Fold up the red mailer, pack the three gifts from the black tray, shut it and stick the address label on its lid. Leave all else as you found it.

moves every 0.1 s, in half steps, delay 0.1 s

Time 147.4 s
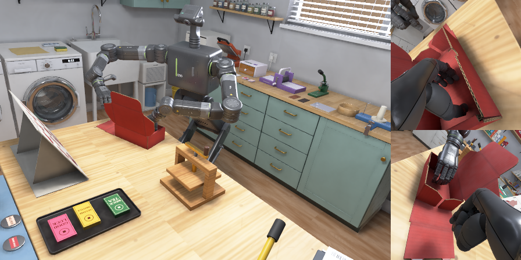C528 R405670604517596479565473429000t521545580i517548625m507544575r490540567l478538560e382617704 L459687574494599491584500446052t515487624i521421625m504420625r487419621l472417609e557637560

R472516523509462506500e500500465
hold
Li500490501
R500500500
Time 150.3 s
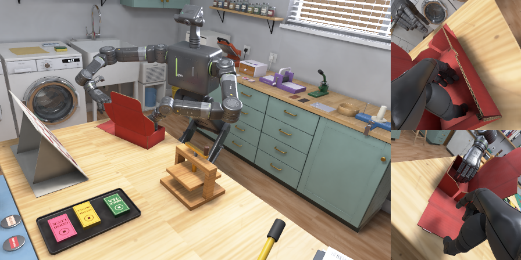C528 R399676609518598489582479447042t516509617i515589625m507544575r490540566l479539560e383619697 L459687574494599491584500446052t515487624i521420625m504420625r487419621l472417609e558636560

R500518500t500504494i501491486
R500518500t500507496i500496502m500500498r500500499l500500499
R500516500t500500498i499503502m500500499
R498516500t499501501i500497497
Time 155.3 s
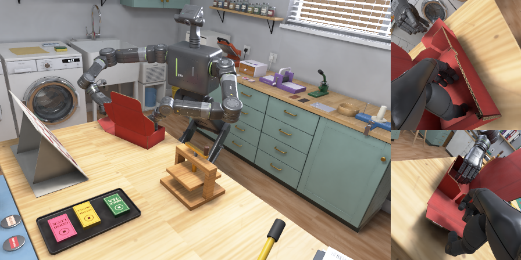C528 R402680607519597487582477448030t515516607i516578608m507544574r490540566l479539560e383621696 L459687574494599491584500446052t515487624i521419625m504420625r487419621l472417609e558636560

R490518506
hold
hold
R502502498
R505506497498500498500e500500498
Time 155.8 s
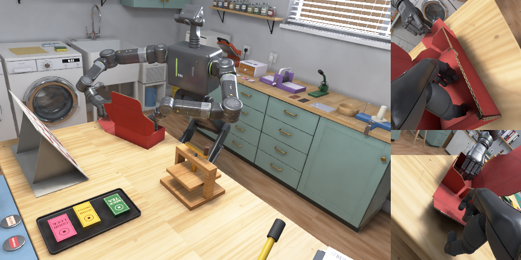C528 R400683608520597487582476448030t516516607i516578608m507544574r490540566l479539560e383624696 L459687574494599491584500446052t515487624i521419626m504420625r487419621l472417609e558636560

R510508492497500495500e501502494 Li501489500
R515506489497500495500
R520504486497500495500
R522500484497500495500
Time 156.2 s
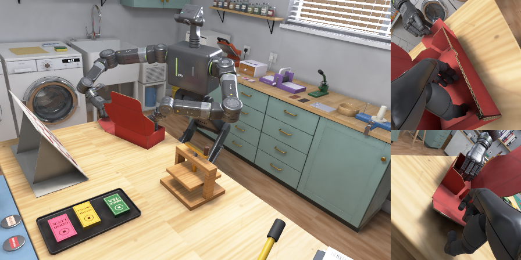C528 R402684607523596485581473448030t516516607i516578608m507544574r490540566l479539560e383624696 L459687574494599491584500446052t515487624i521420625m504420625r487419621l472417609e558636560

R524494483
R527488481
R529486482
R526488483
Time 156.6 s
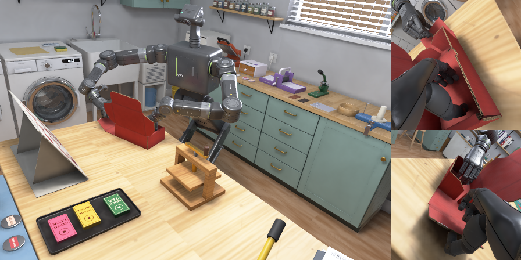C528 R407684604525596484581471449030t516516607i516578608m507544574r490540566l479539560e384625694 L459687574494599491584500446052t515487624i521420625m504420625r487419621l472417609e558636560

R522490484
R520490486
R515476489502500502500
R515462489e495474493
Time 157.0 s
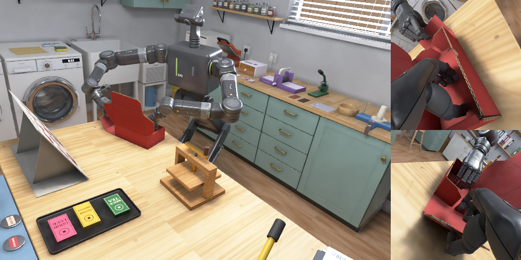C528 R412682601525596484581471449030t516516607i516578608m507544574r490540566l479539560e384625692 L459687574494599491584500446052t515487624i521420625m504420625r487419621l472417609e558636560

R522450484503500505500
R531448478507500508500
R543450471508500512500
R551456466509500514500
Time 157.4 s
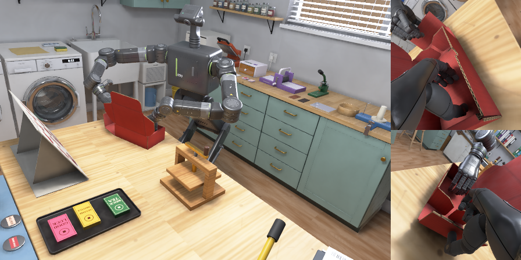C528 R416673598521597486582475448030t516516607i516578608m507544574r490540566l479539560e383619690 L459687574494599491584500446052t515487624i521420625m504420625r487419621l472417609e558636560

R553466465509500514500 Li500489501
R553474465508500512500e507466450
R553484465506500510500e511472449
R555490463507500508500t499501499e514476446
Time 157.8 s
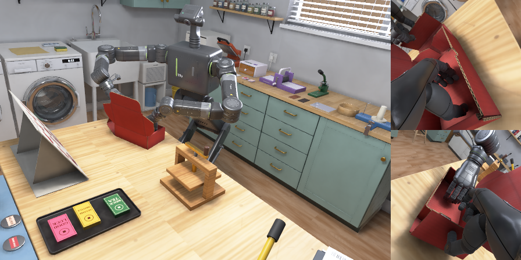C528 R425667592512599492583485447030t516516607i516578608m507544574r490540566l479539560e384613681 L459687574494599491584500446052t515487624i521420626m504420625r487419621l472417609e558636560

R555498463507500508500e516482444
R551506464505500507500e518486445 Li501489500
R544510469
R531510478
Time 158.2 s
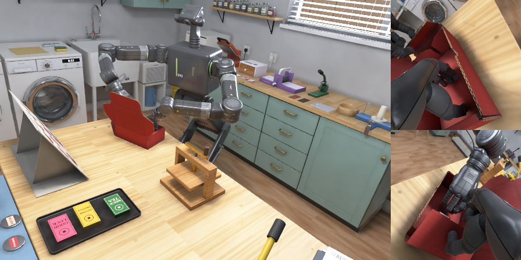C528 R436666585507600496584492446029t515517607i516578608m507544574r490540566l479539560e387609670 L459686574494599491584500446052t515487624i521420626m504420625r487419621l472417609e558636560

R498498502497500495500
R462478524494500490500t501500500
R438466541490502488500
R432466546491500486500t501499500
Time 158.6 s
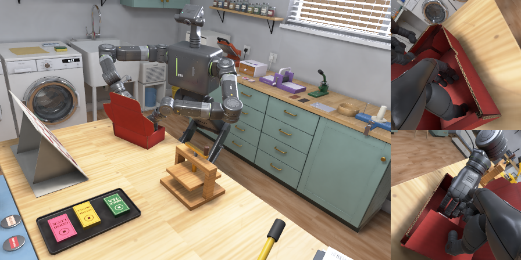C528 R437665584509599495584490447029t515517607i516578608m507544574r490540566l479539560e387610670 L459687573494599491584501446052t515487624i521419626m504420625r487419621l472417609e558636560

R430474548489500483500e481514576
R426484549488500481500e485520575
R421494550486500479500e490526574
R426500547486500479500e494528564 Li501490499
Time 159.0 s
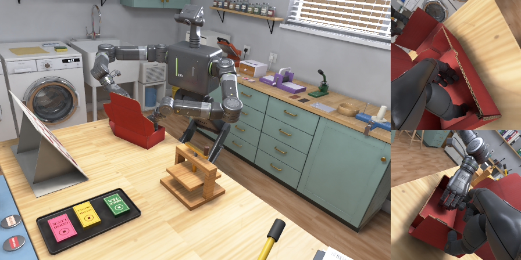C528 R424660593519597487582477447029t516516607i516578608m507544574r490540566l479539560e383613685 L459687574494599491584500446052t515487624i521419626m504420625r487419621l472417609e558636560

R452502530
R480502514
hold
R500500498500500500500 Li501490501
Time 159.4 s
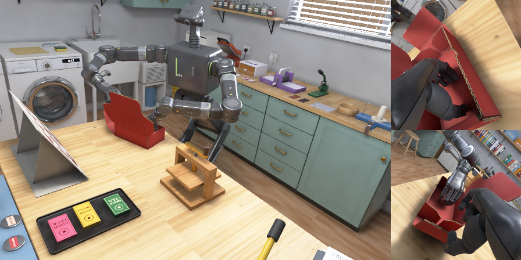C528 R414660599528594481579466449029t516516607i516578608m507544574r490540566l479539560e382617694 L459687574494599491584500446052t515487624i521419624m504420625r487419621l472417609e557636560

hold
hold
Rt500499501i500501502
Rt501495508i499507510 Li500490501
Rt502487515i498517516 Li500491502
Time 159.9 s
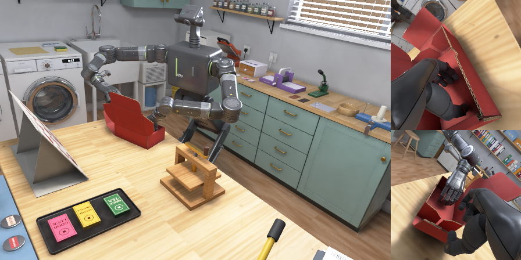C528 R414660599528594481579466449031t516516608i516579609m507544574r490540566l479539560e382617694 L459687574494599491584500446052t515487624i521419625m504420625r487419621l472417609e557636560

Rt498478515i499521513
Rt499478508i501515506
Ri501509500
Rt499494499i501504499 Li501490500
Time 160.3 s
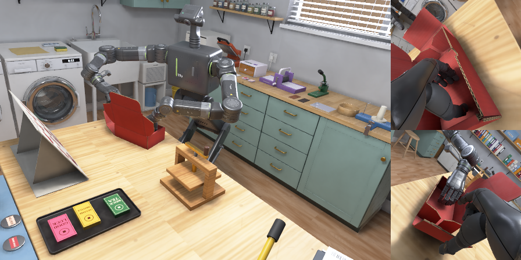C528 R414660599528594481579466449067t516491624i515603625m507544574r490540566l479539560e382617694 L459686574494599491584500446052t515487624i521420626m504420625r487419621l472417609e557636560

hold
Li501489500
R495500503500500498500t500506501i500495500
R490500508499500496500t500512501i500489500
R481502512497500495500t500514501i500490500
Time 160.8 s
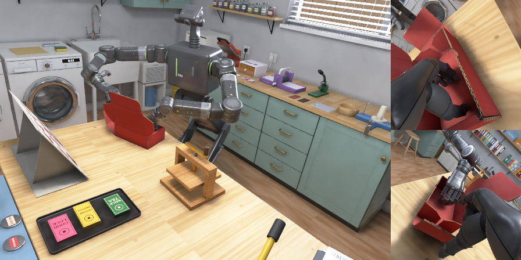C528 R414660599529594481579466449067t515490624i515600625m507544574r490540566l479539560e382617694 L459687574494599491584500446052t515487624i521420626m504420625r487419621l472417609e558636560

R478502516495500495500t500513500i500494499
R473502519495500493500t500512500i500493499
R469502522496500491500t500512500i500489500
R466504523494500490500t500510500i500489500
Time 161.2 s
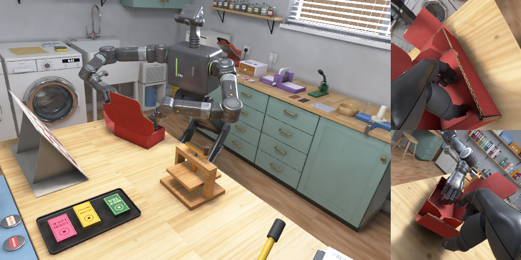C528 R410660602532592479578461450044t515507624i515588626m507544574r490540566l479539560e382618697 L459687574494599491584500446052t515487624i521420626m504420625r487419621l472417609e558636560

R466504523494500490500t500504500i500495500
R466506523494500490500t500502500i500497500 Li501489500
R469508522494500489500i500497500
R473514519492500488500t501511498i501487498m500500498r500500498l500500499e504526511
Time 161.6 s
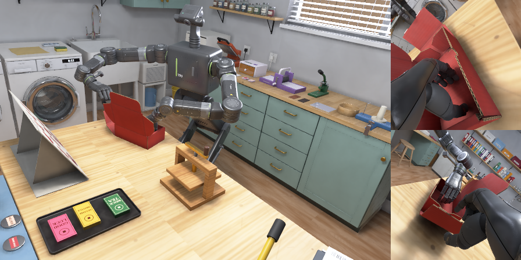C528 R404661607538589475575455452031t515515624i515578625m507544574r490540566l479539560e383621701 L459687574494599491584500446052t515487624i521420626m504420625r487419621l472417609e558636560

R479520514492500490500t500501500i500498500m499500500r501500500l500499500e506530510
R488524508494500490500i500503500m500500501r500500501l500500501e505530503
R496522501495500493500r500500501l500500501e506526499
R502522498497500493500i499503500e505524497
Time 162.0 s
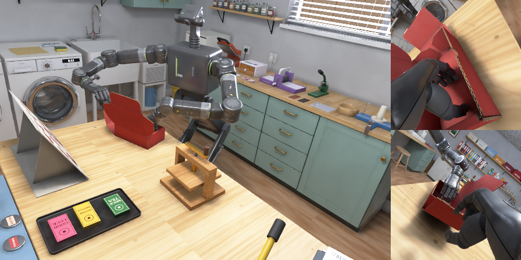C528 R400664609544585471571447454025t515519624i516574625m506544574r490540566l479539559e384626703 L459687574494599491584500446052t515487624i521420625m504420625r487419621l472417609e558636560

R503518497497500495500e505522497
R502514498497500495500
hold
hold
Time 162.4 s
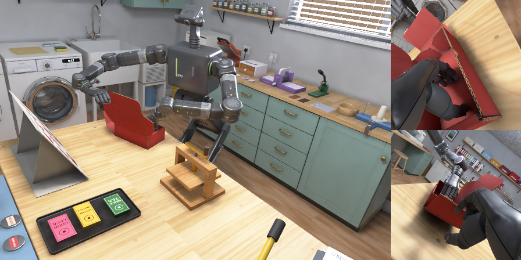C528 R400668609548582469569443455028t515517624i515577625m507544575r490540566l478539560e384630702 L459687574494599491584500446052t515487624i521420625m504420625r487419621l472417609e558637560

hold
R524508483494500489500e508530490
R549514466486500479500e518558482
R556520461483500474500e525570479
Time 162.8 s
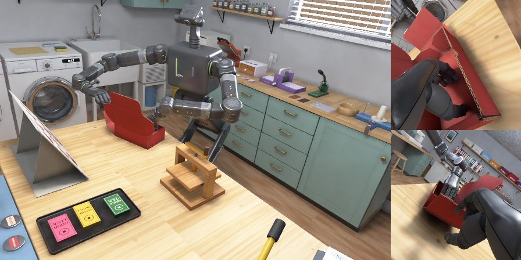C528 R401668608550581467568441456028t515517624i515577625m507544575r490540566l478539560e385632702 L459687574494599491584500446052t515487624i521420625m504420625r487419621l472417609e558636560

R546512467484500478500e525562481
R541508472489500485500e522550484
R541504472494500490500e520542486
R539502472e518534485
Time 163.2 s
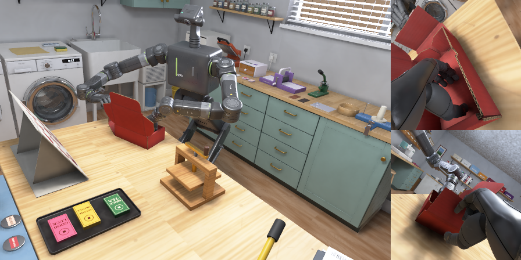C528 R412670602561569460558427463028t515517624i515576625m507544575r490540566l478539560e390644698 L459687574494599491584500446052t515487624i521420625m504420625r487419621l472417609e558636560

R539500474e516530485
R536500475500500502500e515526487
R536500475503500505500i501500501 Li501490500
R536498475506500510500
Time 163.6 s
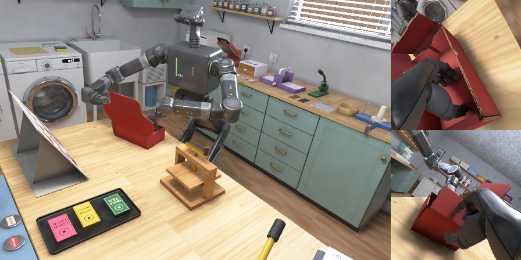C528 R419670597562567460557426464029t515517624i515577625m507544575r490540566l478539560e393650695 L459687574494599491584500446052t515487624i521420625m504420625r487419621l472417609e558636560

R536496475509500514500
R536496477514500521500
R534498477519500527500
R527502479522500531500i500500499
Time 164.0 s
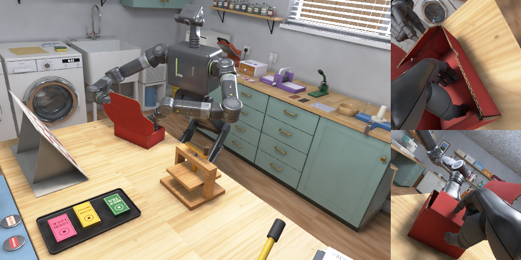C528 R426670592556575464563434460028t515517624i516576626m507544575r490540566l478539560e392649692 L459687574494599491584500446052t515487624i521419625m504420625r487419621l472417609e558636560

R522506484521500533500 Li501490501
R514510491521500533500i499501499
R512512492523500534500e486454470
R510514494523500534500
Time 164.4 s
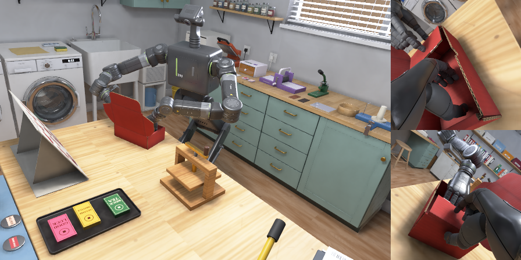C528 R430672590538589476575455452028t515517624i515576625m507544575r490540566l478539560e390642687 L459687574494599491584500446052t515487624i521419625m504420625r487419621l472417609e557636560

R508514493523500534500
R507516495521500533500t500501500
R506516493520500531500i500500501
R503512497512500519500
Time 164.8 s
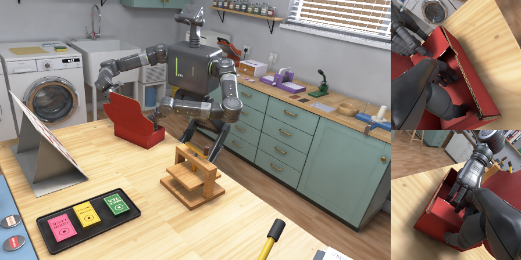C528 R431675589516598490583481447029t515516624i515577625m507544575r490540566l478539560e388634679 L459687574494599491584500446052t515487624i521419625m504420625r487419621l472417609e557636560

hold
R498502502502500502500 Li501491501
hold
Ri501499500
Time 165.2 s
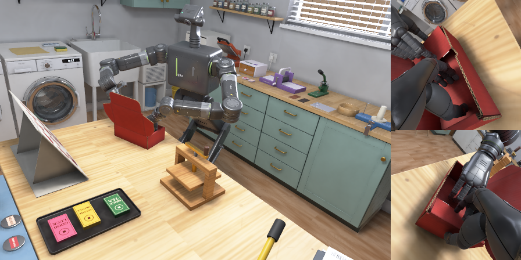C528 R431676589507600495584491446029t515516625i515577626m507544575r490540566l478539560e389632676 L459687574494599491584500446052t515487624i521419625m504420625r487419621l472417609e557636560

R500500500t500501500
R500502500t500505500i500499500
R500504500502500502500t500501500
R500506502t500507499i500492499m500500499r500500499l501500499
R498504502m500500498r500500498l501500498
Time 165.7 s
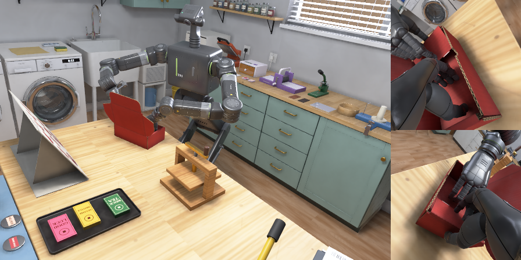C528 R431677589506600496584492446028t515518625i515577626m507544575r490540566l478539560e389632676 L459686574494599491584500446052t515487624i521420626m504420625r487419621l472417609e558636560

Rt500508499i501492499m500500497
R496502501t501509499i501492499r500501498l500501498 Li500490500
R496502501t501510499i501492499m500500498r500501498
R496502501t501512498i501491498m500500498r500501498l500501498
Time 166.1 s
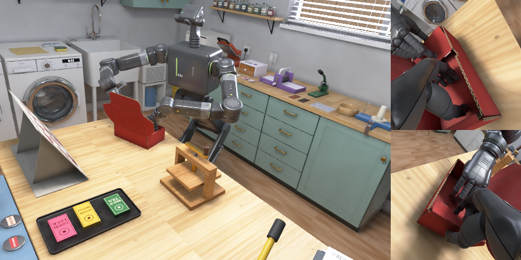C528 R431677589506600496584493446022t515520624i515571625m507544572r490540564l479539558e389632676 L459687574494599491584500446052t515487624i521420626m504420625r487419621l472417609e558636560

R498502502t501513498i501491498r500500498
R498502502t501513497i501491498m500500499 Li501490500
Rt501514497i501491498m500500499l500500499
R500502500t501515497i501491498m500500499r500501499
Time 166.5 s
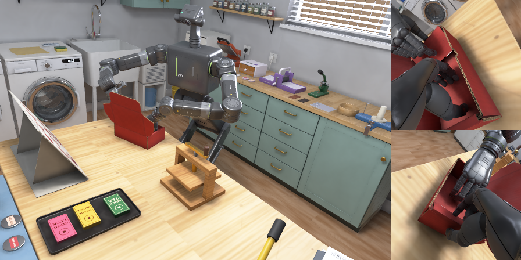C528 R430677590506600496584493446014t515525624i516565624m507544570r490541562l479540556e388632677 L459687574494599491584500446052t515487624i521420625m504420625r487419621l472417609e558636560

Rt501515496i501491498m500500499
R502502500t501517496i501491498m500500499r500501499
R502502500t502518495i501490497l500500499
Rt502519495i501490497m500500499r500500499
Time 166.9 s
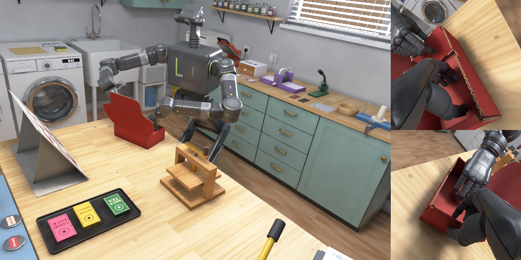C528 R429678590505600496584493446008t515529623i516560623m507544568r490542561l478540555e388632677 L459687574494599491584500446052t515487624i521420625m504420625r487419621l472417609e557636560

R502502498t502519494i501488496
R502502498t502520494i502487496m500500499r500500499
R502504498t503521493l501500499
R502504498i503485495m500501499r499500499
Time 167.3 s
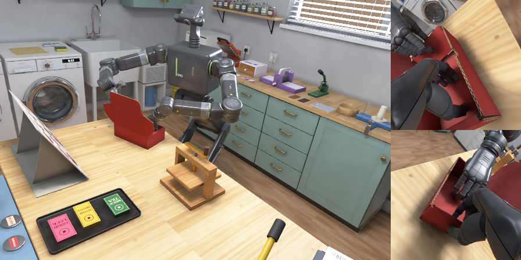C528 R429678590506600496584493446006t515531623i516560624m507544567r490542560l478540554e388632677 L459687574494599491584500446052t515487624i521420625m504420625r487419621l472417609e557636560

R502506498t503522492i503484494
Rt503523491i503483493m500500499r500501499l500501499
Rt503524491i502482492r500501499 Li501490501
hold
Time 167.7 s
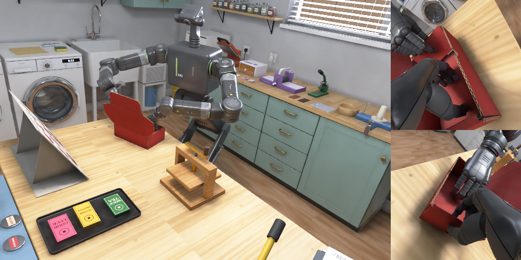C528 R428678590506600496584493446005t516532623i517560624m507544566r490542559l479541553e388632678 L459687574494599491584500446052t515487624i521420625m504420625r487419621l472417609e558636560

Rt503525490i503480491m500500499r500500499
R502508498
R500516500497500495500t504526489i504480491m500501498r500500498l500500499
R500526500t504524490i504481492r500501498
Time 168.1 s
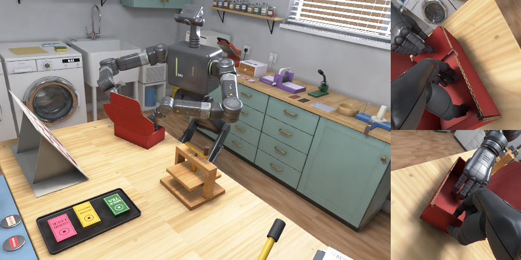C528 R429678591506600496584493446005t515532623i516559624m507544565r490542558l478541553e388632678 L459687574494599491584500446052t515487624i521420625m504420625r487419621l472417609e558636560

R500534500t503523491i502482492l500501499
R504540501502500500500t501521492i500481491m500500499
R504544501503500503500t501519493i501482492l500500499
R502546500505500503500 Li502490500
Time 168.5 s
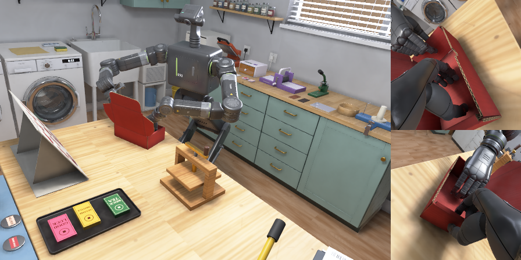C528 R428679591507600494583491446003t516534622i516558623m507545563r490543556l478542551e388633679 L459687574494599490584500446052t515487624i521420625m504420625r487419621l472417609e557636560

R502548500507498504500
R500550500i502487495
R500550502505500503500t502520494
R500550502i502490496
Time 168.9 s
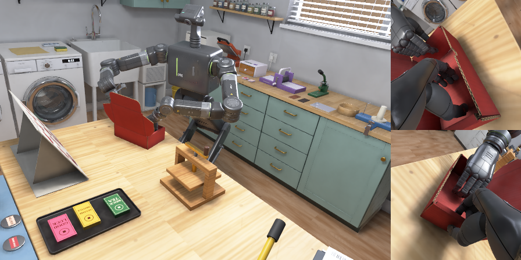C528 R428680590504600495584494446003t516532622i517553621m507546560r490543556l478542551e389633677 L459687574494599490584500446053t515487624i520419625m504420625r487419621l472417609e557636560

Li503492501
Rt502522493
hold
R497546505
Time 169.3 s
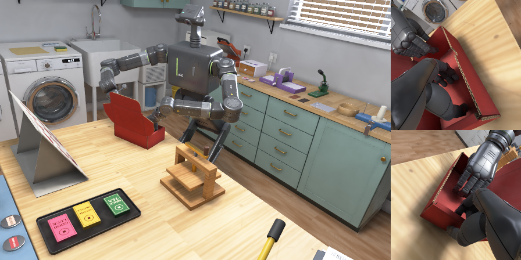C528 R429681590501600496584496446003t516530623i518549620m507545559r490543556l478542551e389633677 L459687574494599490584500447053t515487624i521419625m504420625r487419621l472417609e557636560

Ri501495498 Li502493500
R497544505t502527490i501491496
R495534505502500492500t503532487i502487493e500510508
R494522507500500490500 Li502493501
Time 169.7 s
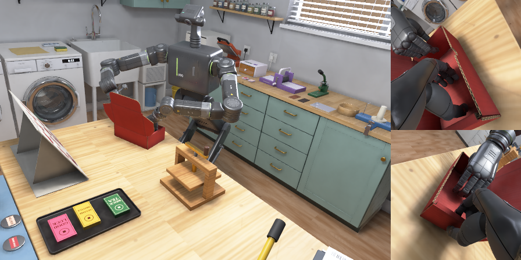C528 R429681590501600496584497446002t516530623i518548620m507545559r490543556l478542551e389633677 L459687574494599490585500447053t515487624i521419625m504420625r487419621l472417609e557636560

R494516507499500487500t503532486i503487492 Li502493501
R497510505497500487500
R497510503497500487500 Li502493501
R497508503496500489500i503485491
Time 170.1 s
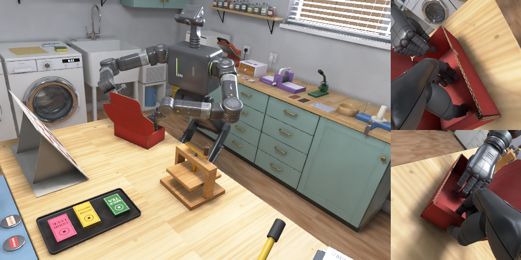C528 R429680590505600495584493446002t515531623i518549620m507546561r490543556l478542551e388633678 L459687573494599491584500446052t515487624i521419625m504420625r487419621l472417609e558636560

Rt504532486i503485492 Li501493501
Li501493501
hold
Ri503485491
hold
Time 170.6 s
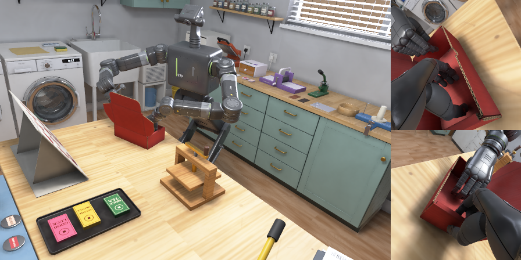C528 R429680590508599493584489446002t515531623i518549621m507547561r490543556l478542551e388633679 L459686573494599491584500446052t515487624i521420626m504420625r487419621l472417609e557636560

hold
R500518502503500497500t503528488i502488493 Li501493500
R500526500502500498500t503526490i502490494
R500532502504500501500t502524491i500492495
R500536502506502501500t502523492i499494497
R500540502508502502500t502522492i501495497
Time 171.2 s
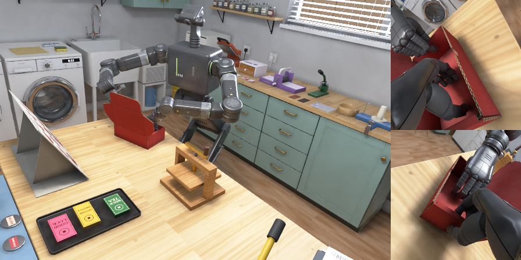C528 R429680590506600493584491447003t516530623i518549620m507546561r490543556l478542551e388633679 L459687574494599490584500446052t515487624i521419625m504420625r487419621l472417609e557636560

R500544502508500502500t502522493i501495498
R500546502506500501500t502521493i501496498
R499548504506500499500 Li501494500
R499548504504500499500
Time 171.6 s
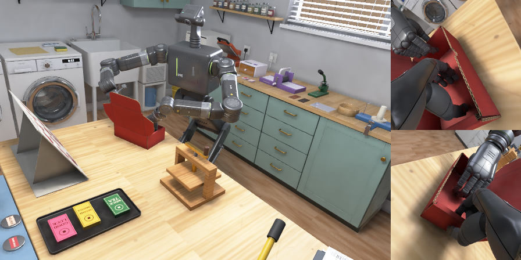C528 R429681590502600496584496446003t516530623i518549620m507546560r490543556l478542551e389632677 L459687574494599490584500446052t515487624i521419625m504420625r487419621l472417609e557636560

Rt502520494 Li502494501
Ri500497499
R499546504
hold
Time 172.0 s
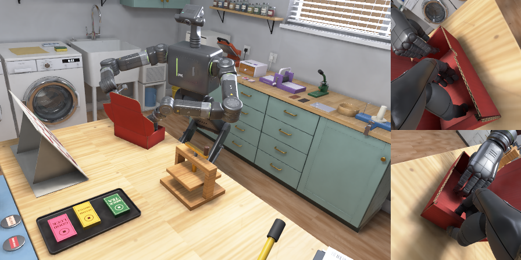C528 R429681590501600496584497446003t516529623i518549620m507545559r490543556l478542551e389632676 L459687574494599490584500446052t515487624i521419625m504420625r487419621l472417609e557636560

hold
L497502497500500500500
hold
hold
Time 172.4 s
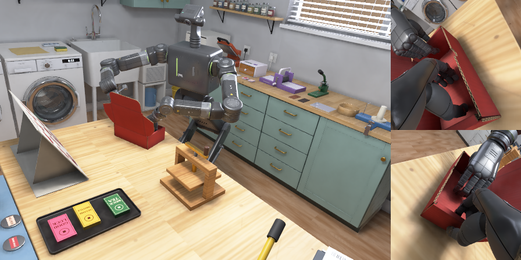C528 R429682590501600496584498446003t516529624i518549620m507545559r490543556l478542551e389632676 L459687574493599491584501447052t515487624i521419626m504420625r487419621l472417609e558637560

Li501499500
Li501500500
L498502498500500500500i500501500
L498502498
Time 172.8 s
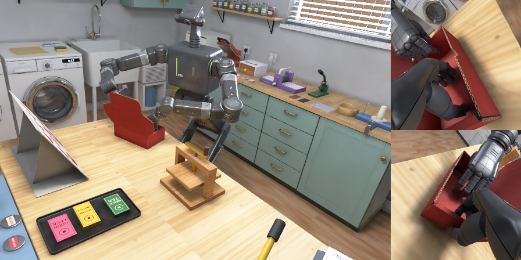C528 R429682590500600496584498446003t516529624i518549620m507545559r490543556l478542551e389632676 L459686574493599490585501447054t515487624i522416626m504420625r487419621l472417609e558637560

Li499502500
Li499503499
Rt501518495m500500502 Lt500503500i499500499m500497500r500497500l500497500
R497534503t500508498i500499499 Lt500510500i499493499m500491500r500491500l500493500
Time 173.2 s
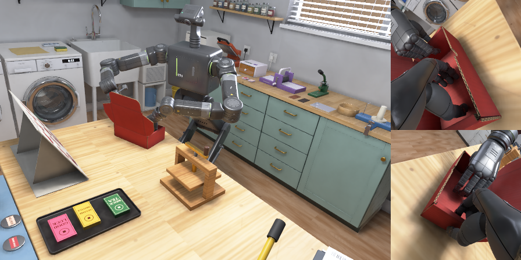C528 R429682590501600496584498446003t516529624i518549620m507545559r490543556l478542551e389632676 L459686574493599490585501447053t515487624i522417626m504420625r487419621l472417609e558637560

R497522503t500499500i500501500m500500501 Lt500516500i500489500m500488500r500488500l500490498
R498510502 Lt501516499
R498500502t500499500i500502501 L498500498t501512499l500497499
R498492502t500499500i500503501 L500482502497502493500
